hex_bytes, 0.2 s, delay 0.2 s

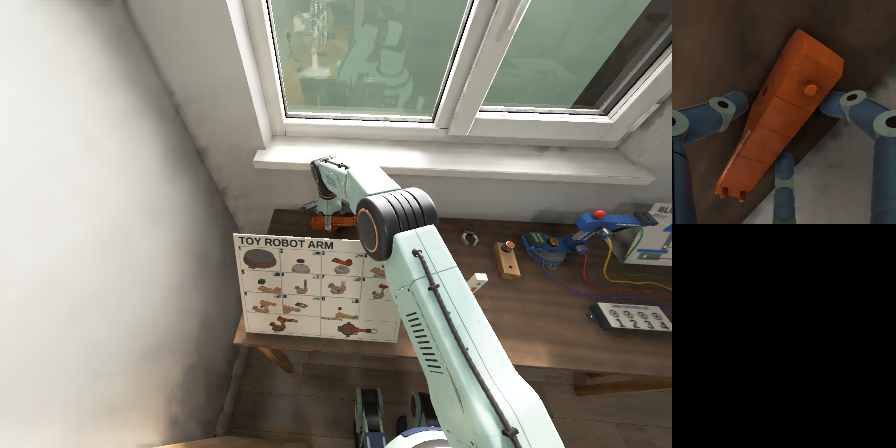R -24 680 571, 1 99 12, 4 -12 99, 64, tips 0 -40 146, 34 20 146, -34 20 146. Base. Camera 724, 0 78 63, 100 0 0

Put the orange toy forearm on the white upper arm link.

800800800800800800B8280085B8007C07DA8008407DA800800800800
